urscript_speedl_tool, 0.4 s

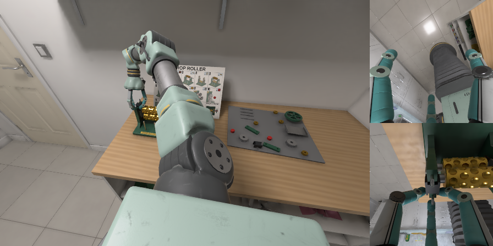R -254 437 608, -7 93 -36, 74 -19 -65, 26, tips 0 -20 147, 18 14 147, -17 10 146. L -423 148 -22, 0 100 0, 18 0 98, 142, tips 0 82 147, 71 -41 147, -71 -41 147. Base. Head -80 42. Camera 582, 0 67 74, 100 0 0

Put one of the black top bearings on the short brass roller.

speedl(in_tool([0.000, 0.000, 0.000, 0.00, 0.00, 0.00]), a=5) # right
rq_move(194) # right
set_thumb([0.000, -0.016, 0.002]) # right
set_index([0.010, 0.015, 0.002]) # right
set_middle([-0.011, 0.005, 0.000]) # right
speedl(in_tool([0.000, 0.000, 0.000, 0.00, 0.00, 0.00]), a=5) # left
rq_move(0) # left
set_thumb([0.000, 0.000, 0.000]) # left
set_index([0.000, 0.000, 0.000]) # left
set_middle([0.000, 0.000, 0.000]) # left
set_base([0.000, 0.000, 0.000])
set_head([0.00, 0.00])
